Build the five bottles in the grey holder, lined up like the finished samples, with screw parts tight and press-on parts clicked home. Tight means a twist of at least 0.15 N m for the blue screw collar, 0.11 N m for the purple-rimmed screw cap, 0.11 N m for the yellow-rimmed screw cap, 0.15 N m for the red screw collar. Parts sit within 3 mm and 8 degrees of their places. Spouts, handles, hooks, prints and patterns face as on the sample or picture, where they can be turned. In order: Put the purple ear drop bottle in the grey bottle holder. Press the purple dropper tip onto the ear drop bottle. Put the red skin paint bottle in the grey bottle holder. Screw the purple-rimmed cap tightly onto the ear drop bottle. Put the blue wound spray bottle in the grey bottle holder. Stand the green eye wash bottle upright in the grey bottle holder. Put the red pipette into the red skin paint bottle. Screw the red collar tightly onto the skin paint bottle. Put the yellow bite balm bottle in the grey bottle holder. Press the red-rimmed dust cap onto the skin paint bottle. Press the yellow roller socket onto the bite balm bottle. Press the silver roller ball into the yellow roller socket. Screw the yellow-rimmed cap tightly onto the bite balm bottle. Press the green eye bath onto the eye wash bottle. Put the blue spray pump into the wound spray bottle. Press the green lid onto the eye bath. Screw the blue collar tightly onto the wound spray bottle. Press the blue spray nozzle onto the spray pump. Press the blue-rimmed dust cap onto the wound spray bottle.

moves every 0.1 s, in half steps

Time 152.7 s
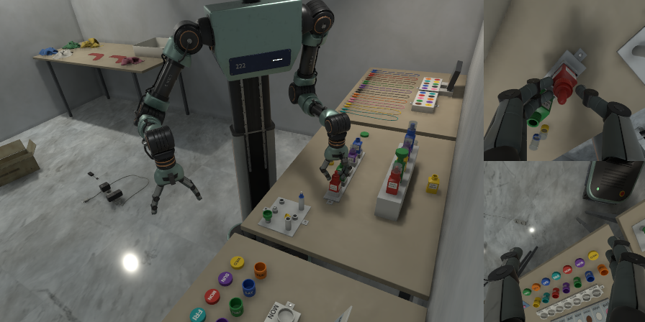C534 R434671452500600500590500543126t500425646i512574647m488574647e405627525 L577701512504600502401504488034t500526645i512475647m488475647e555642588

L503500500499388499500
L503498500500388500500
L503498500500386500500
L503498500500392500500t500496500i500504500m500505500
L503500503500408500500t500495500i500505500m500506500
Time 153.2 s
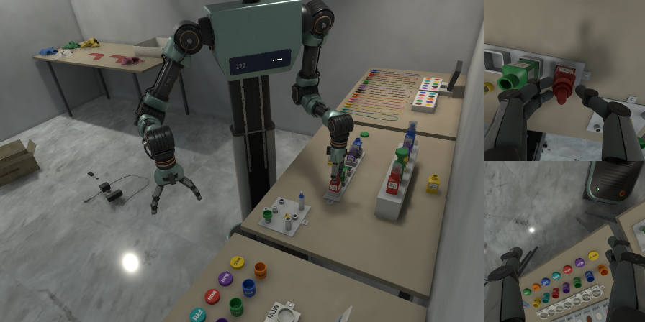C534 R434671452500600500590500543126t500425646i512574647m488574647e405627525 L578701512500600504459504409034t500526645i512475647m488475647e558642587

L503500503500428500500t500495500i500505500
L501498501500458500500t500495500i500505500m500506500
L501498501t500495500i500505500
Lt500499500i500501500m500502500
Lt500491497i500506498m500507497
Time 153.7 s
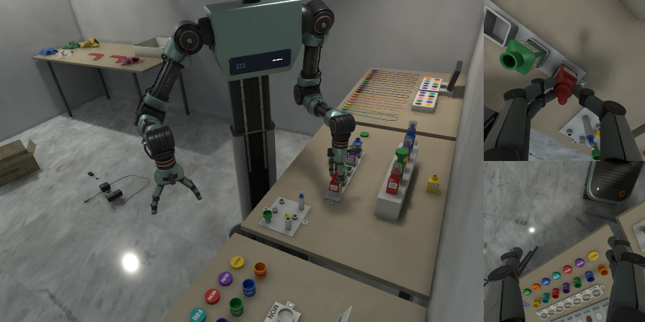C534 R434671452500600500590500543126t500425646i512574647m488574647e405627525 L578701512498600504502504400022t500520646i512481647m488481648e560642587

Lt500484493i500512496m500513495
Lt500478490i500516494m500517493
hold
Lt500479491i500516494m500518493
L499498501500514500500
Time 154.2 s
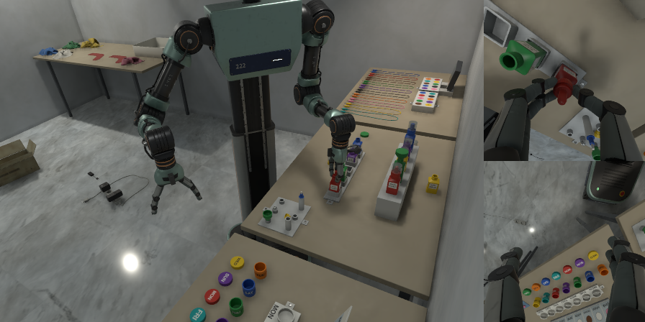C534 R434671452500600500590500543126t500425646i512574647m488574647e405627525 L578701512498600504501504400019t500519645i512482646m488482647e560642587

L499498501500540500500
L499498501500570500500
L497500503500592500500
L499500504500608500500
L499498504499610501500
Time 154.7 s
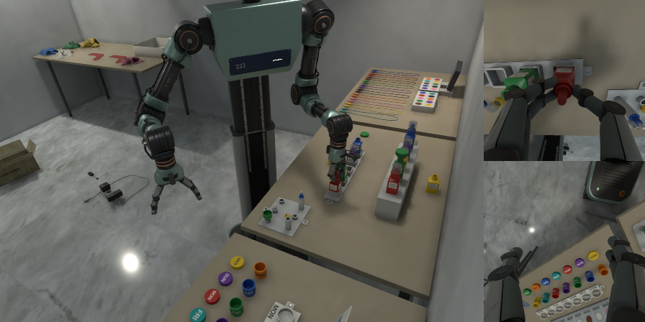C534 R434671452500600500590500543126t500425646i512574647m488574647e405627525 L578702512502600505431505427019t500518645i512482646m488482647e557642586

L499498504499612501500
L500500506500612500500
L500500506500612500500
L501500504500612500500
L501500504500610500500
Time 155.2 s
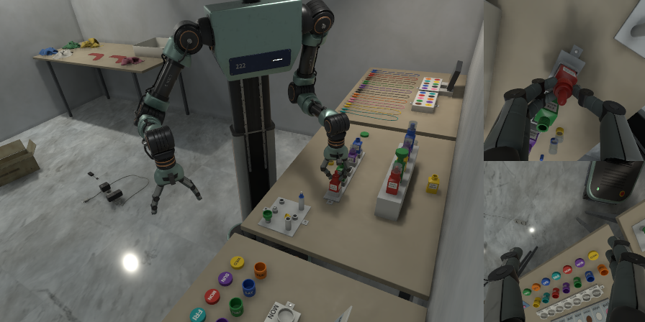C534 R434671452500600500590500543126t500425646i512574647m488574647e405627525 L577702513505600501402504522019t500518645i512482646m488482647e554641589

L501498504499610501500
L501498504499612501500
L503500506500614500500
L504500504500614500500
L504500504500612500500
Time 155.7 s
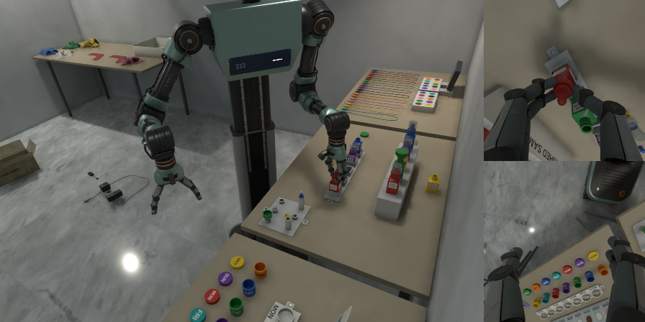C534 R434671452500600500590500543126t500425646i512574647m488574647e405627525 L578702513503600496469504595019t500518645i512482646m488482647e556641592

L503498503500612500500
L504498501500610500500
L504500501500612500500
L504500501500612500500
L503498500500610500500
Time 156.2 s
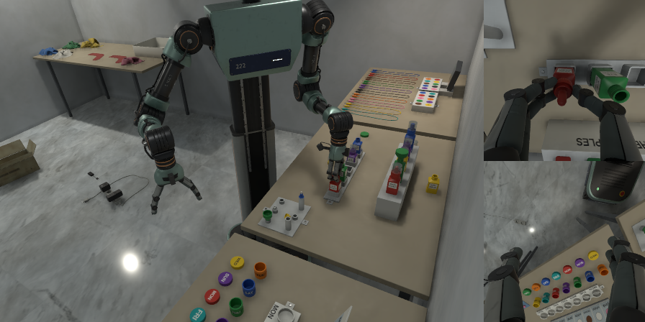C534 R434671452500600500590500543126t500425646i512574647m488574647e405627525 L578702513499600496557504582019t500518645i512482646m488482647e561641593

L503498500500612500500
L503500500500614500500
L503500500500612500500
L501500499500612500500
L500498497500610500500
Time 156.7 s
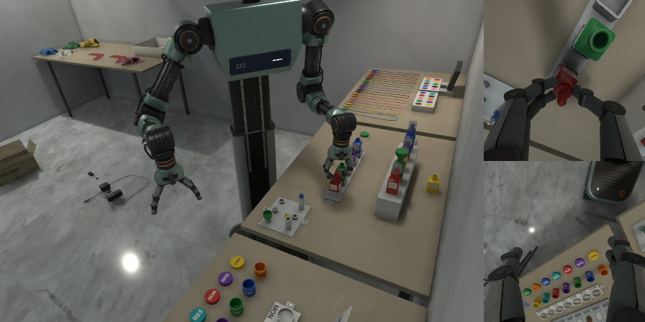C534 R434671452500600500590500543126t500425646i512574647m488574647e405627525 L579702513496600499600504494019t500518645i512482646m488482647e564641591

L499498499500612500500
L500500500500612500500
L500500500500604500500
L500498500500584500500
L499498501499556501500t500490496i500509497m500509497
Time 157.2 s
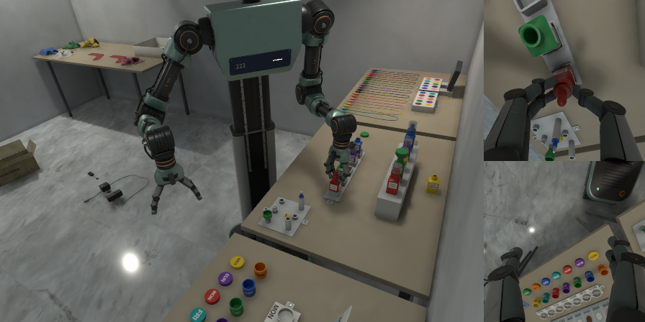C534 R434671452500600500590500543126t500425646i512574647m488574647e405627525 L578702512497600503549505413019t500519645i512482646m488482647e562642587

L499498501499526501500t500499500i500501500m500501500
Lt500501500i500499500m500499500
Lt500502500i500497500m500497500
Lt500503500i500496500m500496500
Lt500505500i500495500m500494500
hold
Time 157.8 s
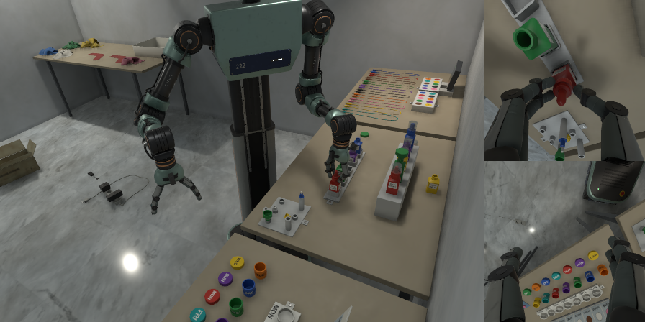C534 R434671452500600500590500543126t500425646i512574647m488574647e405627525 L578702512496600503543504410029t500523646i512477647m488477647e562642587

Lm500497500
hold
hold
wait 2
L503500503499486499500m500501500
L503500503499462499500
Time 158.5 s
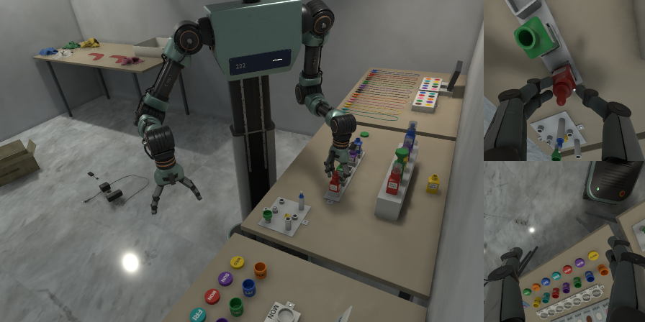C534 R434671452500600500590500543126t500425646i512574647m488574647e405627525 L578702512497600503547504412034t500526646i512475647m488475647e562642588

L501498504500434500500
L501498504500412500500
L503500503500398500500
L503500503500394500500
L503498506500394500500
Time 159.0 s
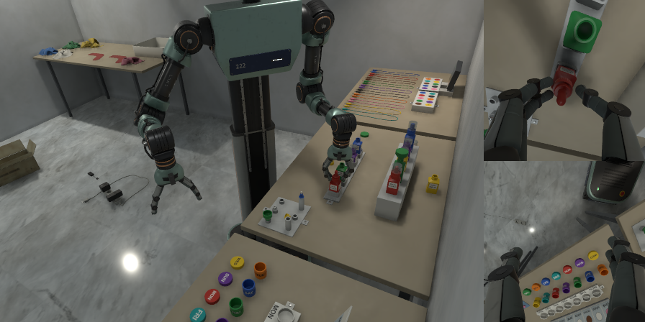C534 R434671452500600500590500543126t500425646i512574647m488574647e405627525 L579702512496600499598504481034t500526645i512475647m488475647e563642590

L501498507500392500500
L500498506500394500500
L499498504500392500500
L500500503500394500500
L500500503500394500500
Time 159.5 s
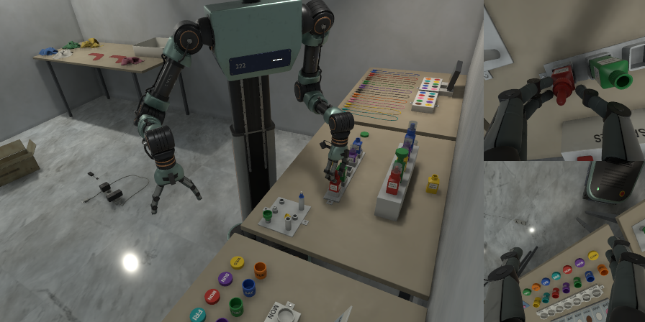C534 R434671452500600500590500543126t500425646i512574647m488574647e405627525 L579702513499600496570504571033t500526645i512475647m488475647e562641592

L499500504499394501500
L497498503500392500500
L497498503500392500500
L497498503500392500500
L497500503500394500500
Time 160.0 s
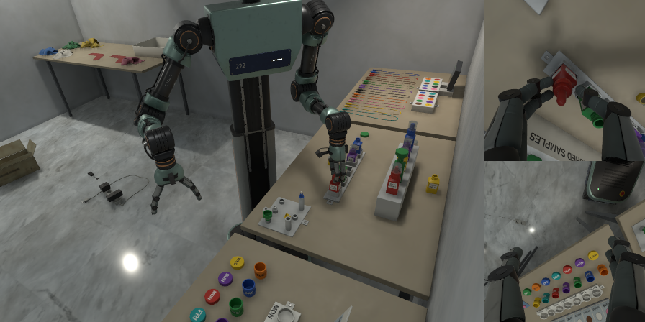C534 R434671452500600500590500543126t500425646i512574647m488574647e405627525 L578702513502600497479504598034t500526645i512475647m488475647e557641593

L499500501500394500500
L500498500500394500500
L500498500500396500500
L499500499500396500500
L500500500500394500500
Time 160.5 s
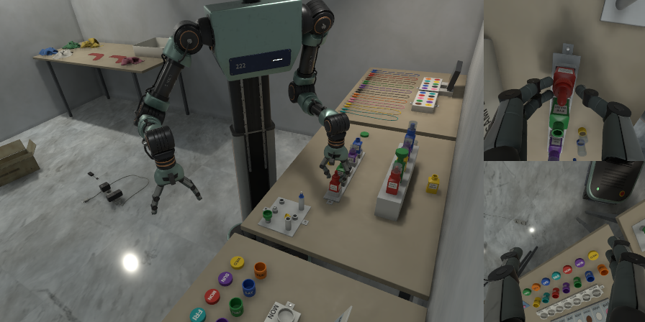C534 R434671452500600500590500543126t500425646i512574647m488574647e405627525 L577702513504600500407504537034t500526645i512475647m488475647e555641590

L500498500500392500500
L500498500500394500500
L501498499500392500500
L503500500500394500500
L503500500500394500500
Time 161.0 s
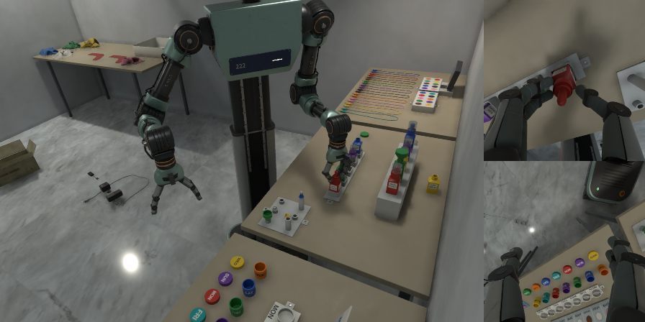C534 R434671452500600500590500543126t500425646i512574647m488574647e405627525 L577702512502600504418504443034t500526645i512475647m488475647e556642587

L503498500500394500500
L503498500500404500500t500495500i500505500m500506500
L501498501500422500500
L501498501500446500500t500495500i500505500m500506500
Lt500495500i500506500m500506500
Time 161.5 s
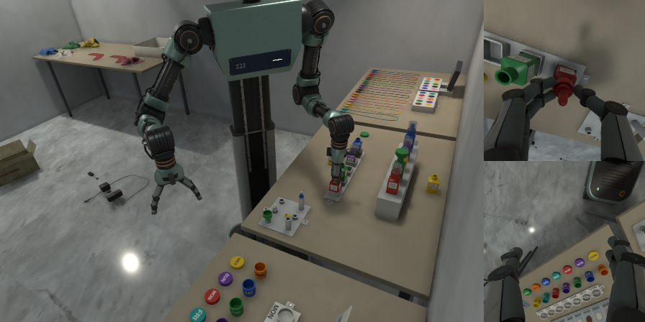C534 R434671452500600500590500543126t500425646i512574647m488574647e405627525 L578702512499600504474504403025t500522646i512479647m488480647e559642587

L501500501500494500500t500499500i500506500m500501499
Lt500492497i500506498m500507497
Lt500484493i500511495m500513495
Lt500483493
Lt500485494m500511496
L500498503500514500500
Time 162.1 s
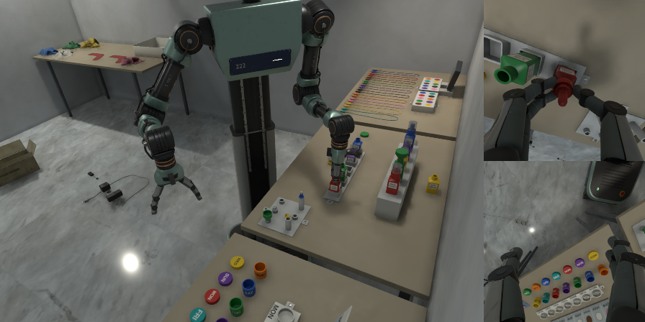C534 R434671452500600500590500543126t500425646i512574647m488574647e405627525 L578702512499600505475504403021t500520645i512481646m488482646e559642586

L500498503500538500500i500511496m500512496
L500498503500566500500
L499500504500588500500
L499500504500602500500t500484494i500512496
L499498504500604500500m500512496
